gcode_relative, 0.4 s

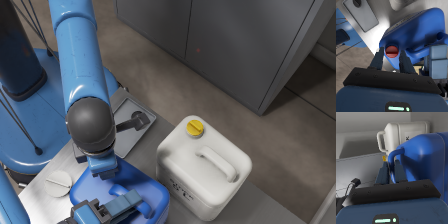R 696 -154 245, 19 93 -32, 6 -33 -94, 19. L 599 -136 243, 1 0 -100, 85 -52 0, 42. Camera 867 -272 1135, -26 32 -91, 73 68 3

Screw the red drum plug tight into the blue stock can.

T1 G91 G1 X0.0 Y0.0 Z0.0 A0.0 B0.0 C0.0 S13.4
T2 G91 G1 X-0.5 Y0.1 Z0.2 A0.0 B-0.1 C47.9 S42.2
